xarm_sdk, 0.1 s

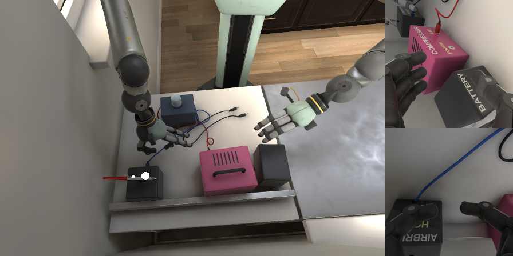R 705 -259 830, 23 14 -96, -40 92 4, 26, tips 0 -23 129, 23 103 129, 0 21 131, -23 103 129. L 627 89 887, 38 -71 -59, -39 46 -80, 60, tips 0 40 145, 23 -38 146, 0 -38 147, -23 -38 147. Base. Camera 940 -75 1470, -46 -12 -88, -15 99 -6
right.set_servo_cartesian([705.3, -259.1, 829.5, 177.6, 15.3, -157.1])
right.set_gripper_position(178)
right.move_thumb(0.0, -22.8, 129.3)
right.move_index(23.0, 102.9, 128.9)
right.move_middle(0.0, 21.3, 130.9)
right.move_ring(-23.0, 103.2, 128.7)
left.set_servo_cartesian([626.8, 88.8, 887.2, -126.7, -6.1, -147.6])
left.set_gripper_position(405)
left.move_thumb(0.0, 40.0, 144.9)
left.move_index(23.0, -37.8, 146.3)
left.move_middle(0.0, -37.9, 146.6)
left.move_ring(-23.0, -37.9, 146.7)
base.move(0.0, 0.0, 0.0)

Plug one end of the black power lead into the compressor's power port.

right.set_servo_cartesian([675.8, -215.9, 835.5, 177.7, 14.7, -144.1])
right.set_gripper_position(176)
right.move_thumb(0.0, -22.6, 129.4)
right.move_index(23.0, 102.9, 129.1)
right.move_middle(0.0, 21.1, 131.0)
right.move_ring(-23.0, 103.0, 128.9)
left.set_servo_cartesian([638.7, 77.0, 863.2, -126.1, -5.8, -147.4])
left.set_gripper_position(406)
left.move_thumb(0.0, 39.6, 144.9)
left.move_index(23.0, -37.3, 146.4)
left.move_middle(0.0, -38.2, 146.7)
left.move_ring(-23.0, -38.4, 146.7)
base.move(0.0, 0.1, 0.0)
